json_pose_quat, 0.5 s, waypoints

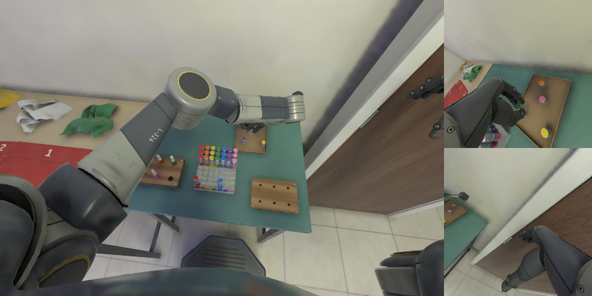R 452 -421 1210, 0 0 -100, 100 0 0, 96, tips 15 -12 123, 21 106 124, 4 106 125, -13 107 122, -28 104 102. L 562 -57 946, 1 1 -100, -59 -81 -1, 8, tips 15 -35 124, 24 -58 126, 6 -58 125, -10 -40 61, -21 -40 56. Base. Head 7 59. Camera 102 5 1550, 51 6 -86, 12 -99 0
{"right": {"position": [0.452, -0.421, 1.210], "rotation": [0.002, -0.707, -0.707, 0.000], "gripper": 0.096, "thumb": [0.015, -0.012, 0.123], "index": [0.021, 0.106, 0.124], "middle": [0.004, 0.106, 0.125], "ring": [-0.013, 0.107, 0.122], "little": [-0.028, 0.104, 0.102]}, "left": {"position": [0.562, -0.057, 0.946], "rotation": [0.004, -0.950, 0.312, -0.003], "gripper": 0.008, "thumb": [0.015, -0.035, 0.124], "index": [0.024, -0.058, 0.126], "middle": [0.006, -0.058, 0.125], "ring": [-0.010, -0.040, 0.061], "little": [-0.021, -0.040, 0.056]}, "base": [0.000, 0.000, 0.000], "head": [0.118, 1.028]}

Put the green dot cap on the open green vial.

{"right": {"position": [0.452, -0.420, 1.210], "rotation": [0.001, -0.707, -0.707, 0.000]}, "left": {"position": [0.498, 0.059, 0.999], "rotation": [0.020, -0.986, -0.168, 0.004], "gripper": 0.000, "thumb": [0.017, -0.054, 0.117], "index": [0.022, -0.048, 0.122], "middle": [0.006, -0.049, 0.121], "ring": [-0.010, -0.041, 0.058], "little": [-0.021, -0.041, 0.053]}, "head": [0.104, 1.015]}
